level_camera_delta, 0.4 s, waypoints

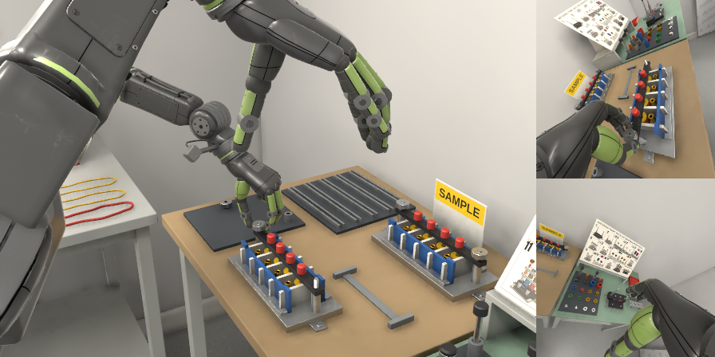R 28 208 524, 0 100 0, 100 0 10, 96, tips 15 -12 123, 21 106 124, 4 106 125, -13 107 122, -28 104 102. L -35 610 1083, 1 100 0, -90 1 43, 18, tips 23 -30 124, 24 -65 125, 5 -60 125, -10 -43 56, -22 -42 51. Base. Camera 1542, -1 43 90, 100 3 0

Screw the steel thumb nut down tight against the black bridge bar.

R500500499500500500500t500500500 L499499495499501501518t494509499i500495500m501487499r500502504l501502505 B500500500
